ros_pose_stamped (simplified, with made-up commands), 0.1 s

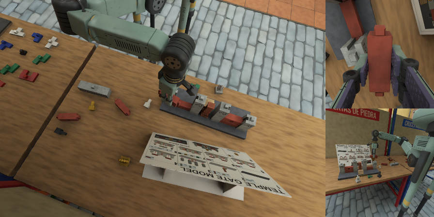R 611 229 179, 1 0 -100, 97 -26 1, 27. Base. Camera 891 274 761, -36 -8 -93, -34 94 5
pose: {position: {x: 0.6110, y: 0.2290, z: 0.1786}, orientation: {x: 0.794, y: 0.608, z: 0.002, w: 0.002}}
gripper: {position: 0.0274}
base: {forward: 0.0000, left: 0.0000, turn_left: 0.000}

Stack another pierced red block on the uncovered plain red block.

pose: {position: {x: 0.5755, y: 0.2722, z: 0.1826}, orientation: {x: 0.732, y: 0.682, z: -0.002, w: 0.001}}
gripper: {position: 0.0177}
base: {forward: -0.0002, left: 0.0001, turn_left: 0.000}
